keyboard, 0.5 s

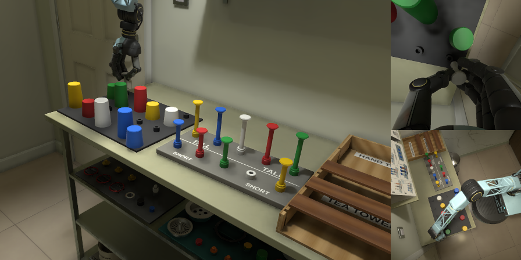R -285 448 1423, -11 99 6, -90 -13 42, 10, tips 0 -14 173, 30 12 175, 0 20 178, -30 12 175. Camera 540, 3 44 90, 100 -6 0

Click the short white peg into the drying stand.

> d13 r46 s11 x10 thumb 0 -1 1 index 0 -1 0 middle 0 -3 -1 ring 0 -1 0
